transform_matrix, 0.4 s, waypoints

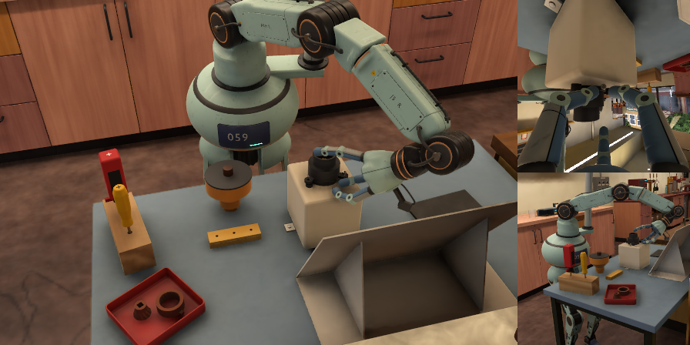R 438 199 164, -44 -67 -60, 55 -73 40, 61, tips 0 -17 147, 14 8 146, -71 41 147. Base. Camera 1325 11 886, -79 2 -61, 4 100 -3
matrix: 0.703 0.555 -0.444 0.438 0.153 -0.729 -0.668 0.199 -0.694 0.401 -0.598 0.164; gripper: 0.061; thumb: 0.000 -0.017 0.147; index: 0.014 0.008 0.146; middle: -0.071 0.041 0.147
base: 0.000 0.000 0.000

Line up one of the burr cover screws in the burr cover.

matrix: 0.703 0.555 -0.444 0.437 0.155 -0.729 -0.667 0.199 -0.694 0.401 -0.598 0.162; gripper: 0.059; thumb: 0.000 -0.015 0.147; index: 0.013 0.007 0.146
